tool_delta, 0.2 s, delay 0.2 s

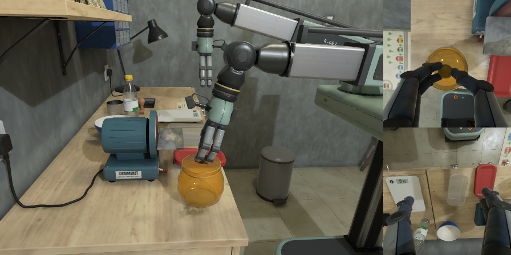R 47 182 952, 0 100 0, 7 0 -100, 126, tips 0 -75 146, 12 74 147, -12 74 147. L 31 292 561, -30 95 -7, -8 5 100, 13, tips 0 14 144, 12 -17 146, -12 -15 146. Camera 418, 1 37 93, 100 -2 0

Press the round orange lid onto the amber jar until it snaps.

R499500500500500500500 L503500490500499500487t500472485i500525489m500523490
